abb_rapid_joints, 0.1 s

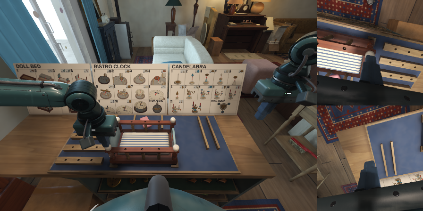R joints 113 71 -103 112 -80 95 -137, 400 -332 265, 0 0 -100, 2 100 0, 0. L joints 109 50 -116 126 93 -74 72, 359 186 167, 0 0 -100, 1 100 0, 0. Torso joints 485. Base. Head 0 41. Camera 113 0 560, 75 0 -66, 0 -100 0
T_ROB_R: MoveAbsJ [112.7,70.5,-102.8,112.5,-79.7,95.4,-137.5], vmax, fine, tool0;
T_ROB_R: g_MoveTo 0.0;
T_ROB_L: MoveAbsJ [108.5,49.8,-116.2,125.9,92.7,-73.8,72.3], vmax, fine, tool0;
T_ROB_L: g_MoveTo 0.0;
Set_torso [484.7];
Set_base [0.0,0.0,0.0];
Set_head [0.0,41.3];

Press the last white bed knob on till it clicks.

T_ROB_L: MoveAbsJ [108.3,49.8,-116.3,125.9,92.4,-73.6,72.3], vmax, fine, tool0;
T_ROB_L: g_MoveTo 0.3;
Set_base [0.1,0.0,0.0];
Set_head [-0.2,41.2];
